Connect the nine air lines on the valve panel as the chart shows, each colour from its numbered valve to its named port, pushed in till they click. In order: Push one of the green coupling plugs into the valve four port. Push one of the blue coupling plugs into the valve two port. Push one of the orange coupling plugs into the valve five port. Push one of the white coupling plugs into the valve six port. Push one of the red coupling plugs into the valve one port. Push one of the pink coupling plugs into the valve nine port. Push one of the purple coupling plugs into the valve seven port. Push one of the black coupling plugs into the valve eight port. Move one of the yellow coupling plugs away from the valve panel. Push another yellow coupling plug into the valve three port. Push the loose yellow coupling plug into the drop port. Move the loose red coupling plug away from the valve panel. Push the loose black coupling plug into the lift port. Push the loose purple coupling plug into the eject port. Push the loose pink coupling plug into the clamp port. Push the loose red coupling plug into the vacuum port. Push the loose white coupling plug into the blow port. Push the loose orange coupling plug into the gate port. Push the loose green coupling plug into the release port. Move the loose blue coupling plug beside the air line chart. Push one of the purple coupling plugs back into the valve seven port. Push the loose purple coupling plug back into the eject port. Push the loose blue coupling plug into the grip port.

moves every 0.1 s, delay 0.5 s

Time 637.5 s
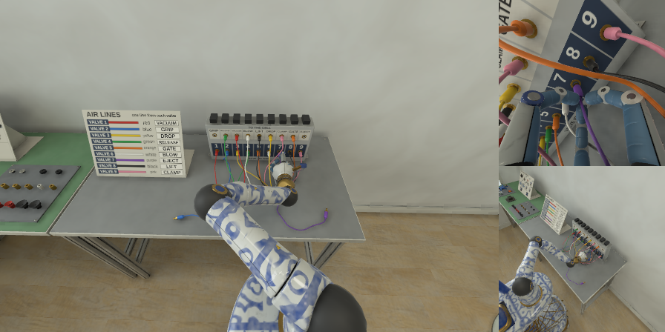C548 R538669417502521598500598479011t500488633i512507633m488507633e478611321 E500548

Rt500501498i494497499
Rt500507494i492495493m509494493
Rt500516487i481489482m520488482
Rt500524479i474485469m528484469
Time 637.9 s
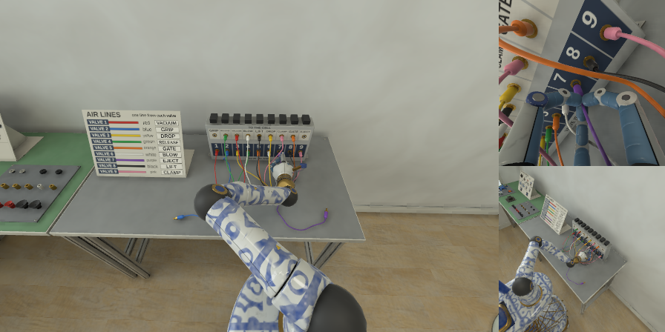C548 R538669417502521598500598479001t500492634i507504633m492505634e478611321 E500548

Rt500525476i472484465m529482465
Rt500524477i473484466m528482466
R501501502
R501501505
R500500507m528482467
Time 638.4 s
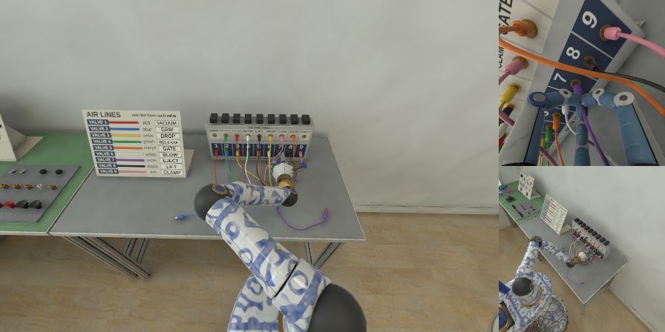C548 R538669417502521598500598479000t500493634i506503633m492505633e478611321 E500548

R500500509
R500500511i473484467
R500500513
R499499515
R499499516
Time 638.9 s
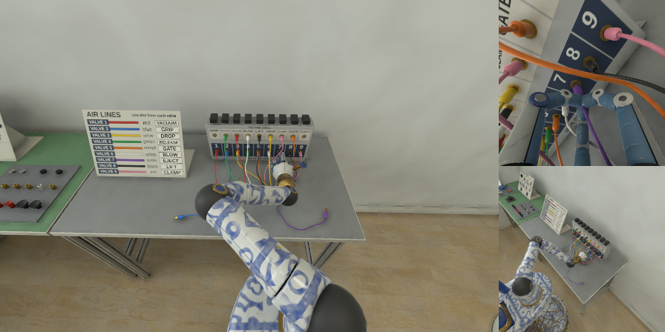C548 R538669418502521598500598479000t500494633i505504633m493506632e478611321 E500548

R499500516t500523479
hold
Rm528482469
hold
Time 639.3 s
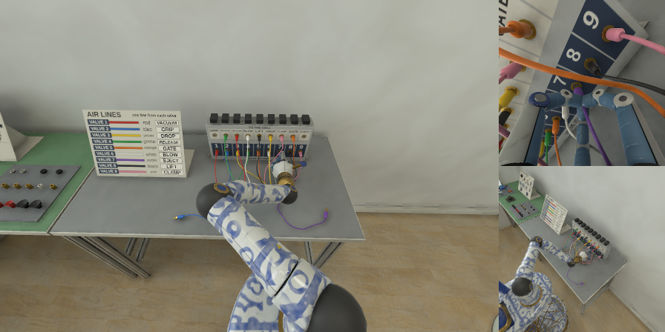C548 R538669420502521598500598479000t500494633i505504632m493506632e479611322 E500548

hold
R500501506t500520482i476485472m525483473
R500501502t500507491i489492487m513491487
R500501500t500491499i506503498m495501498
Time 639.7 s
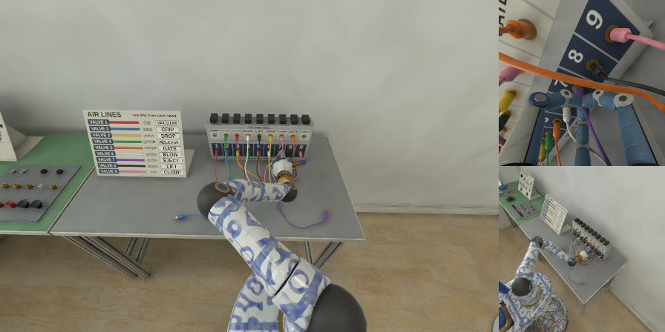C547 R538668422502521598500598479000t500494632i505504632m493506632e480611323 E500548

R500500498t500485501i513507501m488505501
R501500497t500484502i515509503m487506503
R500498495t500491502i511506503m488506504
R500492490499500500500t500498500i504502501m492505502
R499485485498500500500m495503501
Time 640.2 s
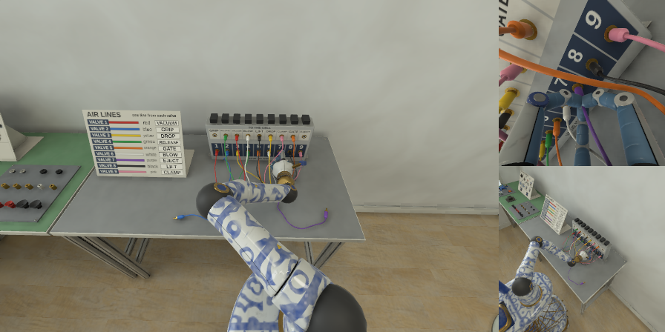C548 R538668421502521598500598479000t500493631i506503631m493505631e479611322 E500548

R499484479494500500500i499500500
R499487476490500500500m503499500
R500489473487500500500m504498499
R499491473486500501500
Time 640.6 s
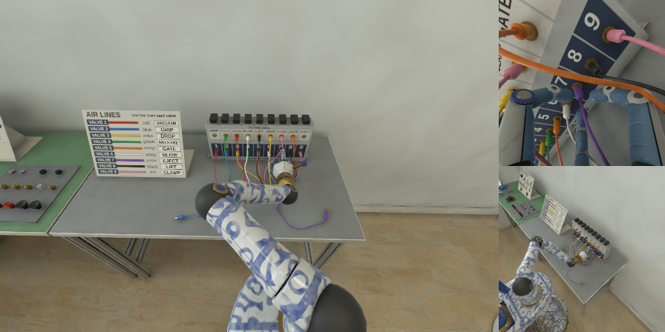C548 R538668418502521598500598479029t500478633i519511633m480511633e479611321 E500548

R500493472487500501500
R501494472489499500500m501499500
R501495472490499500500
R500495472491500500500
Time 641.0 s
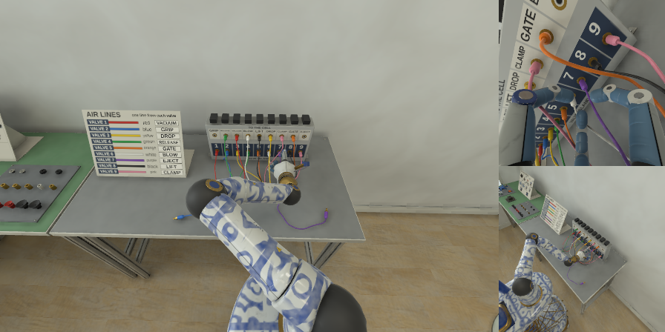C548 R538662409503530595500595470030t500478632i519511633m478513633e476601317 E500548

R500496471491500500500
R501495472491500500500
R501495473491500500500
R501496476492500500500
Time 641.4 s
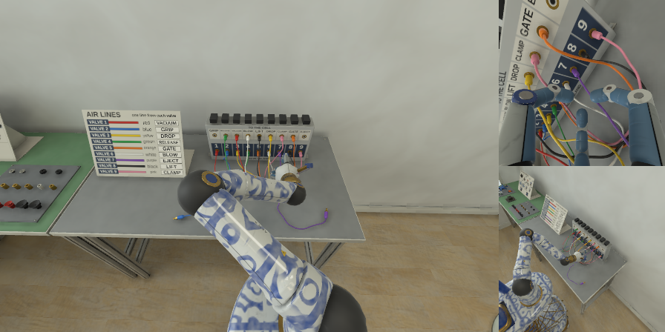C548 R538660397502546589499589454028t500478632i519511633m481511633e477587311 E500548

R501498485
R501499495
hold
hold
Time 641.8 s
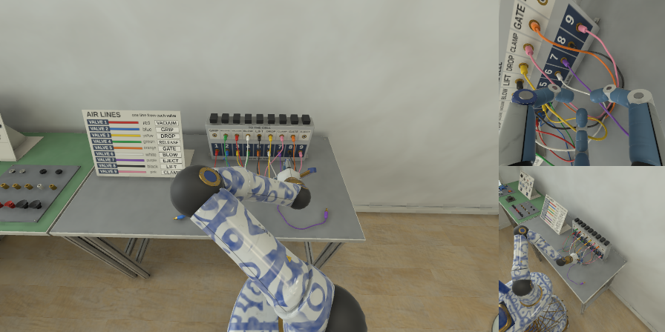C548 R538658385502557582499582443027t500478632i519511633m481511633e478576305 E500548

R511500494495503501500
R523500488490506502500
R534499483486508502500
R539500480483510502500
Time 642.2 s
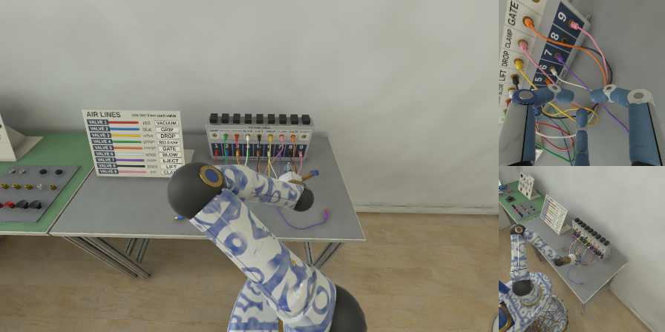C548 R538658380502561579499579439027t500478632i519511633m481511633e479570301 E500548

R542502477482510502500
R542504477483510502500
R539511475486508502500
R536518473488506502500
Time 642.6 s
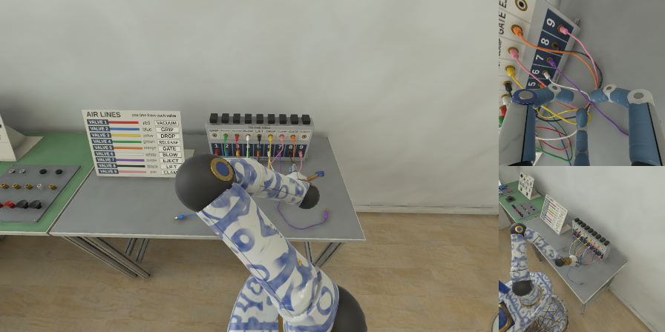C548 R545658376505568573494573432027t500478632i519511633m481511633e483566302 E500548

R533523471490505502500
R531522472491504502500
R525519477493504501500
R519514483495503501500
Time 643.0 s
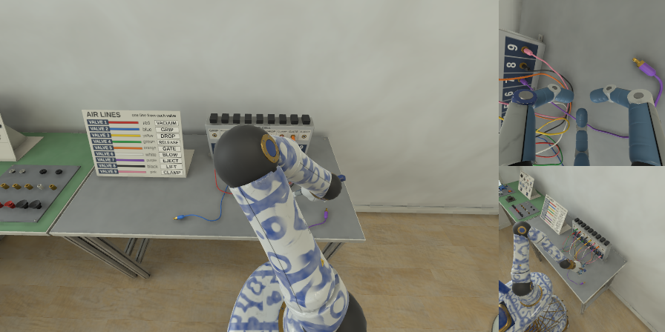C548 R562660367511583554481555419027t500478632i519511633m481511633e500553304 E500548

R510508491497501501500
hold
hold
hold
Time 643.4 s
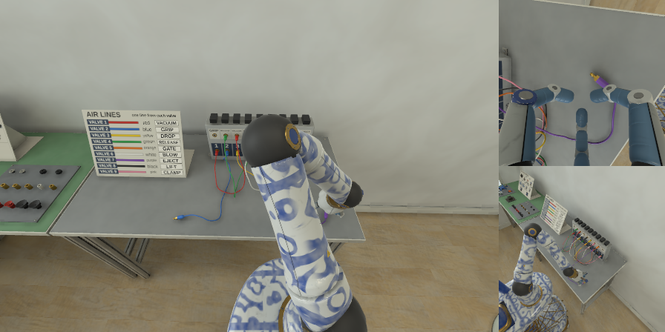C548 R575669354512590542474544414027t500478632i519511633m481511633e510556314 E500548

R500506501505501498500e493510507
R500512502509502496500
R500518503510502496500
R501520502509501497500
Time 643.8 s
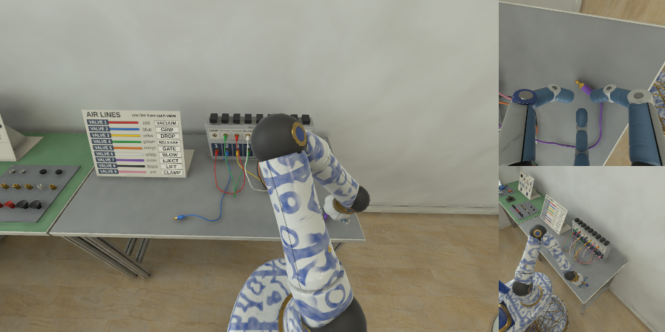C548 R579672351511591539473540413027t500478632i519511633m481511633e514558319 E500548

R502519502506501498500
R501515501
R500509501
hold
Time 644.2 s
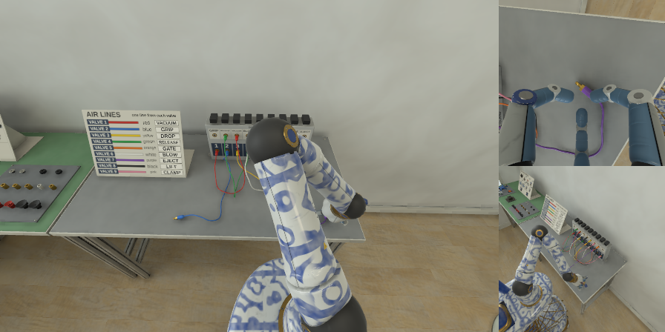C548 R579675352515588545473548417027t500478632i519511633m481511633e511562322 E500548

hold
Rt500502500i498499500m503499500
R500501501t500508500i496498500m504498500
R500502501t500509500i496498500m504498500
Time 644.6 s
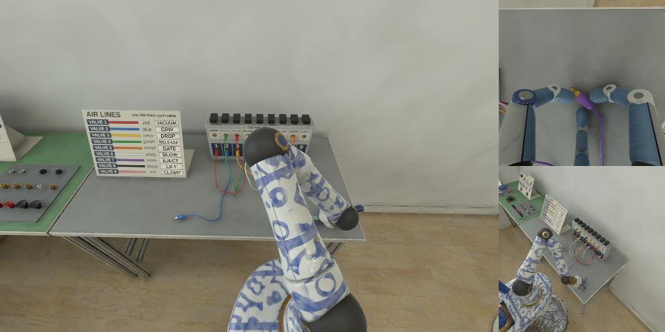C548 R579683353518584551473554420027t500478632i519511633m481511633e510574329 E500548

Rt500504500i496498500m504498500
Rt500498500i496498500m504498500
Ri496498500m504498500
Rt500500499i499499499m501499499
Rt500504498i497499497m504498497
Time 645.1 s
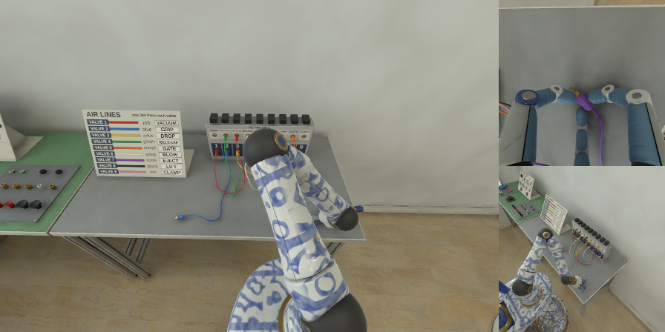C548 R580683353518584551473554420020t500483633i516509632m484509633e510575330 E500548

hold
Rt500503499i497499498
hold
Rt500501501
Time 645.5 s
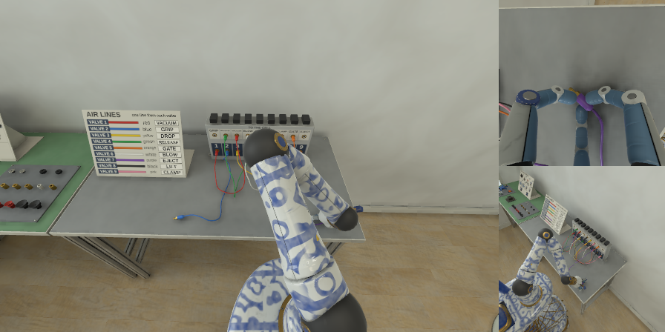C548 R580683353518584551473554420015t500483632i513507633m487507633e509575330 E500548

hold
hold
hold
hold
hold
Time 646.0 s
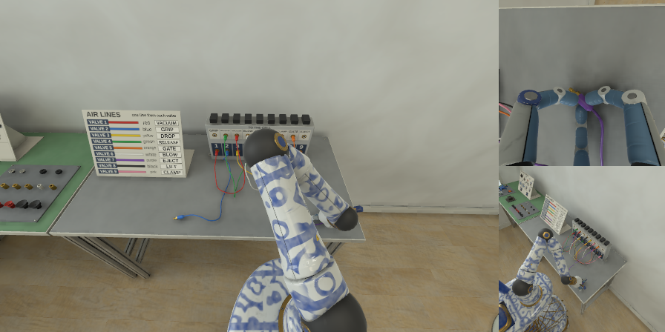C548 R580683353518584551473554421013t500486630i513507631m487506632e510575330 E500548

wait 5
R500489504497500501500t500500501i496499498m505499497
R500475510495499502500
R498464515499498501500t500501499m504498497
R495459520504497499500t500502499i495498498m505498497e496466469
R490459525507496497500i494498497
R487460528508494497500t500502499i494497496m507498496
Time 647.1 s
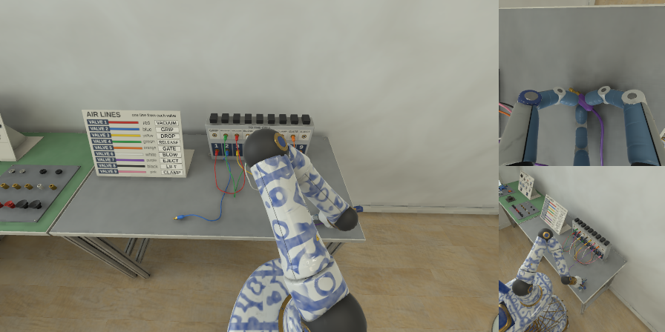C548 R580683353518584551473554421013t500486631i513507631m487506632e510575330 E500548

R486461529508493498500t500502499i493497496m508497495
R487462529507493499500i492497495
R487464532507493499500t500502499i491498495m509497494
R486469535508492499500t500502499i490498494m510496493
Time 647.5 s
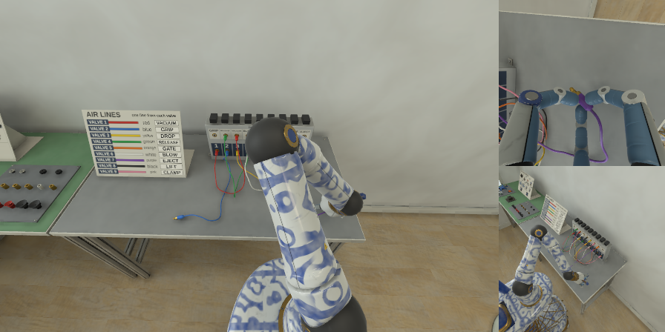C548 R578670359516585551475553419012t500487631i513506631m487506632e510560320 E500548

R485478540508491499500e496503503
R486488544508491499500t500502499i489498493m511495492
R487496547507492499500t500503499i488498492m512495491
R489501548506493500500i487498491m513495490
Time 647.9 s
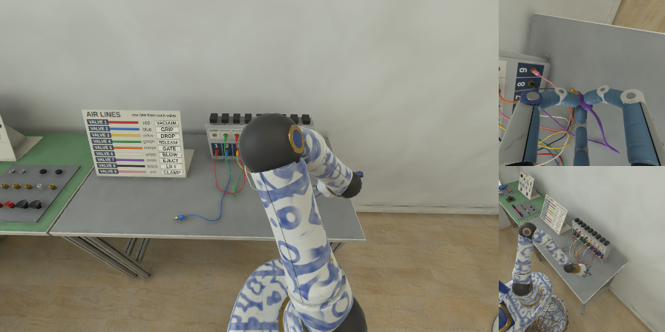C548 R573653371513578561483562423010t500488630i513505631m488506632e509550307 E500548

R492504548504495500500i486497491m514495490
R495507546
R497506538
R499503528t500501500i486498490m514494489
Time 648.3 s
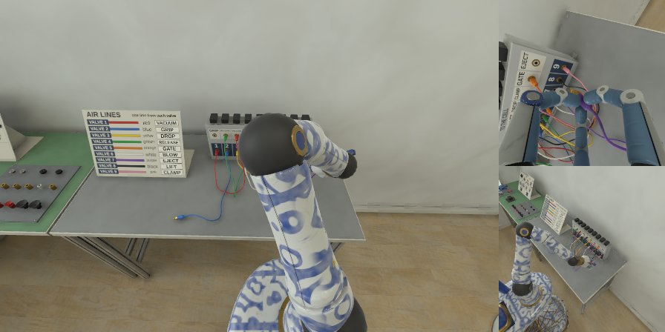C548 R567643388506571570494570429010t500489629i513504631m487506632e509550307 E500548

R501501514i485498490
R501500505
Rt500501501i485499490
hold
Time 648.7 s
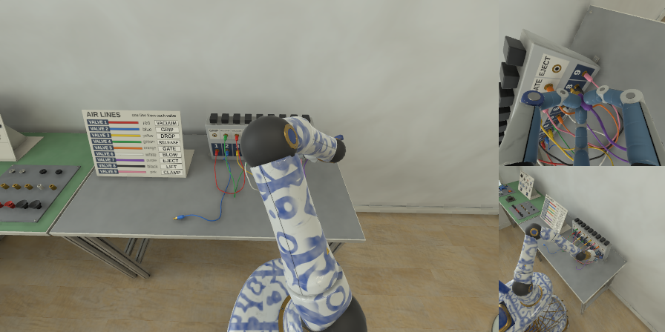C548 R563644408502568574499574432009t500490629i513504631m488506632e509558317 E500548

R500501500501501500500m515495489
R500501505503504500500e493507502
R501501509504508501500m515495488e490510503
R501501507503506500500i484499489e492507502
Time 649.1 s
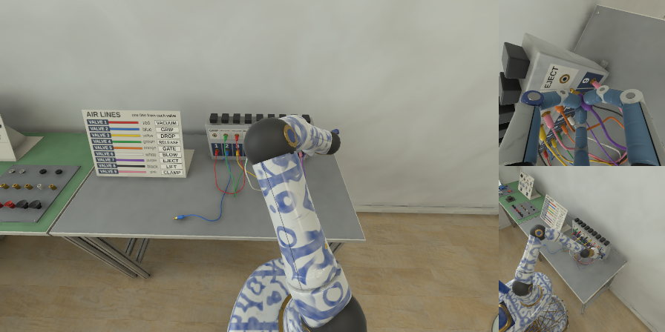C548 R563645415502567574499574433009t500490629i513504631m487506632e510562321 E500548

R500500503502503500500t500500501
Rt500505497i486495491m514493490
hold
hold
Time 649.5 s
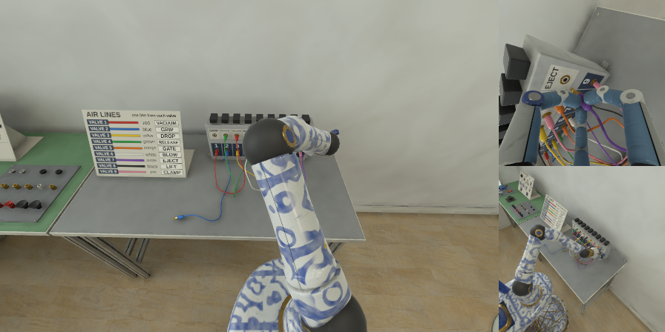C548 R563645416503566575497575434009t500490629i513505631m487506632e509563321 E500548

R500499502500499500500m515493489
R500498505499498500500t500504499i486495490
R501498508499498500500t500503500i486496491m515493489
R501498509m514492490
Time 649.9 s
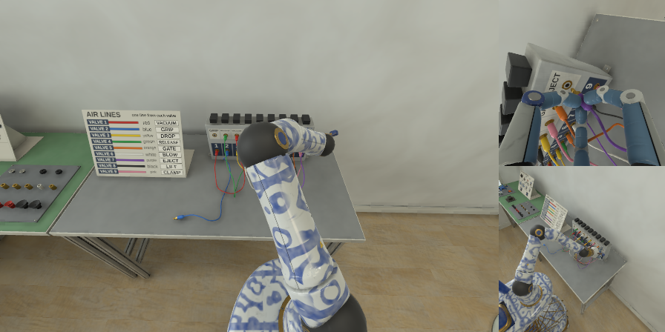C548 R563645418507564577493577437009t500490629i513505631m487506632e507564322 E500548

R500498508
R500498507t500500502i488498493m512493491
R500498507t500498503i489500494m511494492
R500499506t500497504i491501496m509495494
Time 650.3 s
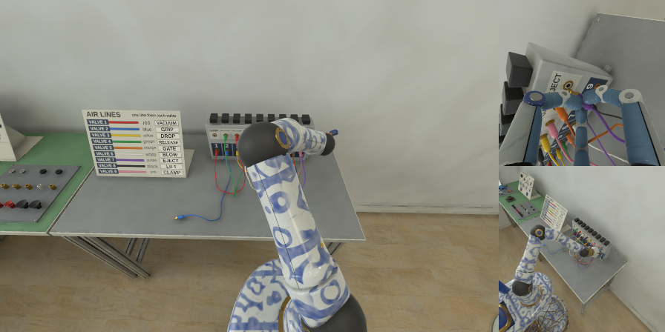C548 R563645419506564577494577436006t500493627i513503632m488507633e508564322 E500548

R499500504t500496505i493502497m507495495
Rt500495505i494502497m506495496
R499500502t500495506i494503498m505496497
Rt500494506i495503499
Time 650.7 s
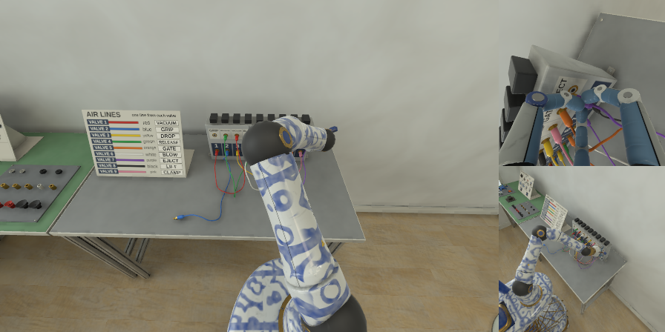C548 R563644422506564576495577436004t500496626i512501632m488507633e509565324 E500548

R500500500m504496497
R500500489
R501500476i496503498
R504501465499501500500
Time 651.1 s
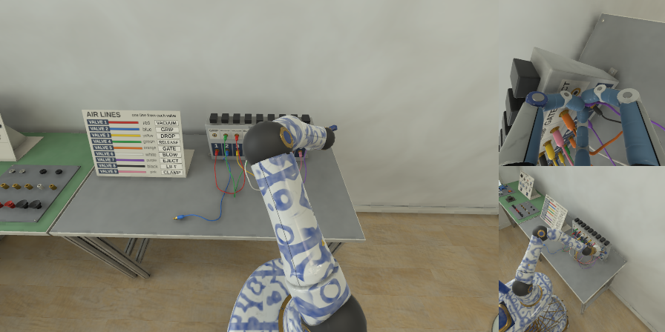C548 R563644424506564576495577436005t500495626i512501633m489508634e510566324 E500548

R508502461497503500500
R510505462495505501500m505498497
R513507462494507501500e499488487
R514508462493509501500e500489488
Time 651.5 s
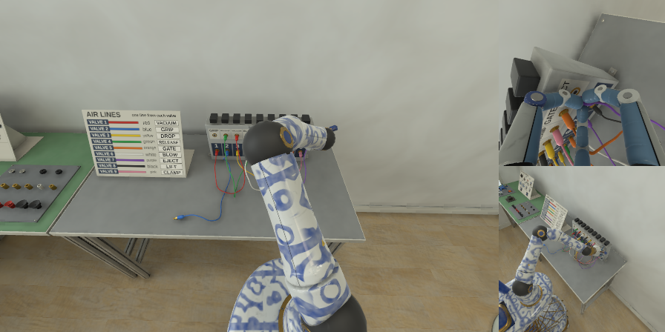C548 R563644422506564576495577436008t500492630i512502634m488508635e509565323 E500548

R515508463492509501500m504498497e502488489
R515510464492509502500e504490491
R515513465492511502500
R514518467492513502500
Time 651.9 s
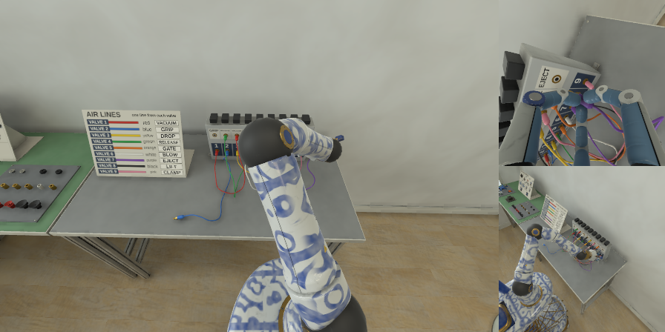C548 R566645407508566574492575434009t500489632i513504634m487507635e508559317 E500548

R513523470492515502500
R513527472493516503500
R512527473494516503500
R512527473494516503500
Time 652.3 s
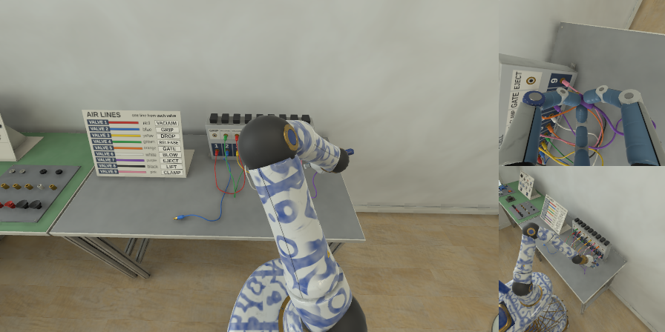C548 R572649391515573566482568429010t500489632i513504634m487507635e509555313 E500548

R511528474493515503500
R510532477494514503500i496501499e500518518
R508534482496511502500
R505530490498506501500t500499501i497502499m503499498
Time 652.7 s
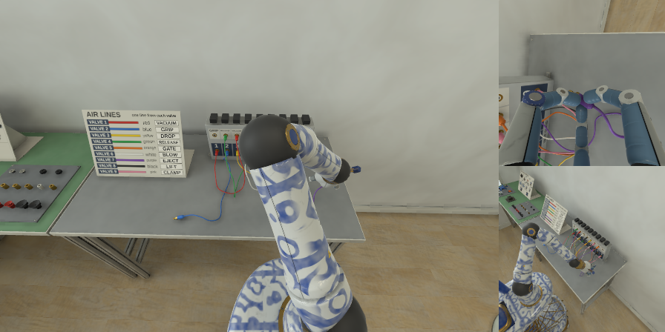C548 R578658378525580554465560428010t500489632i512504633m487507635e509555313 E500548

R502523496
R501512499i496502498m504499498
Ri496501497m505499497
Ri495501497
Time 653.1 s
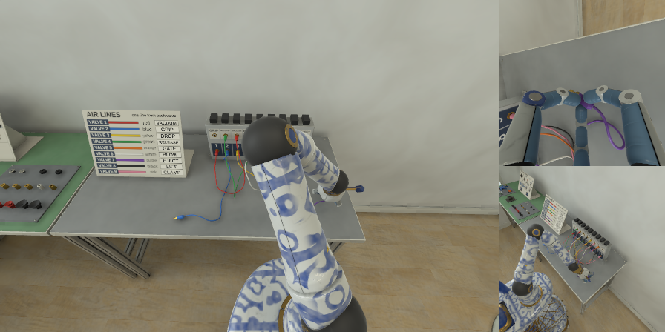C548 R583671367531586541447552433009t500489632i512504634m487506634e509560319 E500548

R500500500i495500497
Ri494500497m506499497
Rm506499496
Ri493499496m507499496
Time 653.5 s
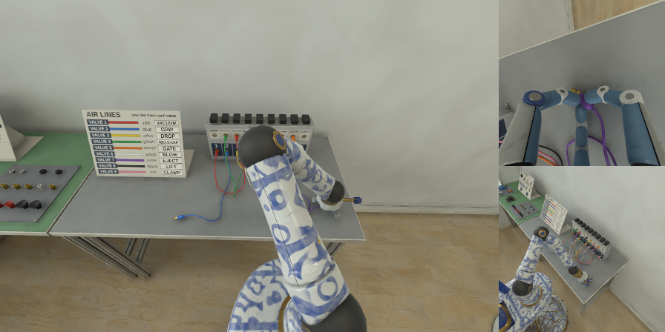C548 R584681364533586538443550435010t500489633i513506634m487506634e507570326 E500548

hold
Ri492499496m507499496
Rm508499496
Ri491499495m508499495
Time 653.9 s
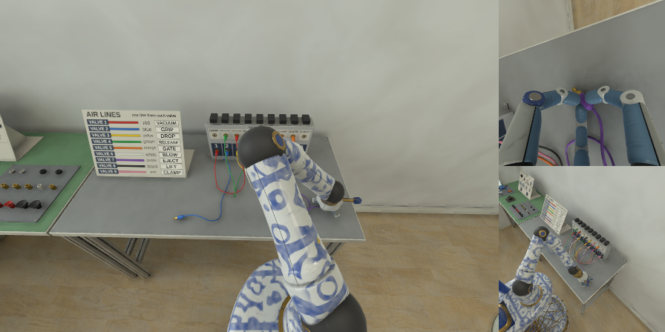C548 R584681365533586538443550435011t500488633i513507634m487506634e507570326 E500548

Rm509499495
Ri490499495
hold
Ri490498494m510499494
Ri489498494
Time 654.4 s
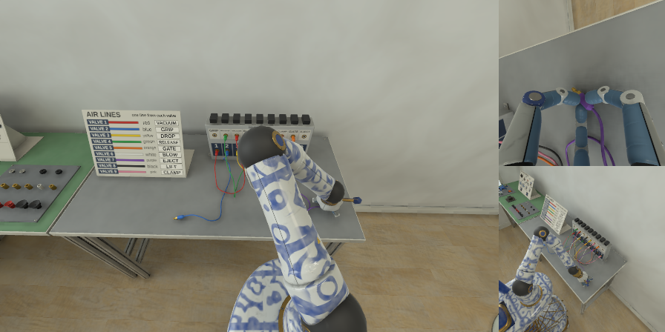C548 R584681365533586538443550435010t500488633i513507634m488506634e507570326 E500548

hold
Rm511499494
Ri488498493
R500501500t500495499i492500493m508501493
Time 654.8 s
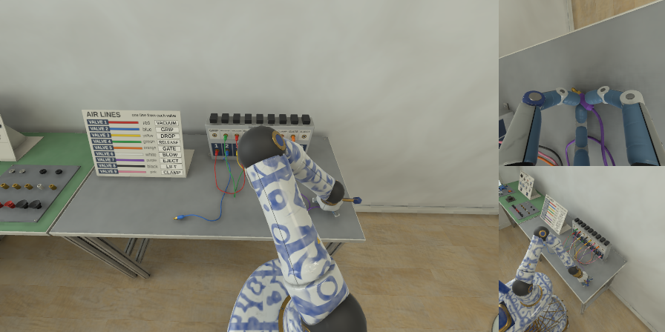C548 R584681365533586538443550435010t500488633i512507634m488506633e507570326 E500548

R500504500t500490500i497504494m502504494
R500506500i498504494m501505494
Rt500495500i499504495m501504496
Ri500503497m500502498
